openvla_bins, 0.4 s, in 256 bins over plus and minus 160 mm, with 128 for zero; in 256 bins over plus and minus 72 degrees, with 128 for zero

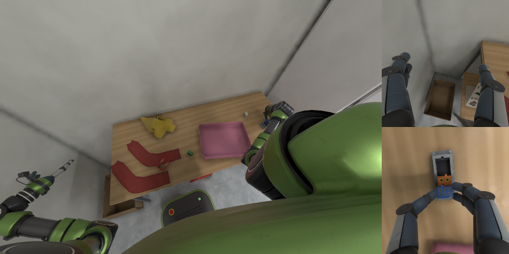R 568 -47 931, 33 47 82, 28 78 -56, 25, tips 0 -22 145, 12 20 146, -12 20 146. L -690 209 639, -39 -36 85, 89 -36 26, 126, tips 0 75 145, 12 -74 147, -12 -74 147. Base. Camera 821, 0 -55 -84

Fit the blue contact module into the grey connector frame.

128 135 138 129 128 127 21 128 128 128 128 128 128 128 128 128 128 128 128 128 128 128 255 128 128 128 128 128 128 128 128 128 128 128 128
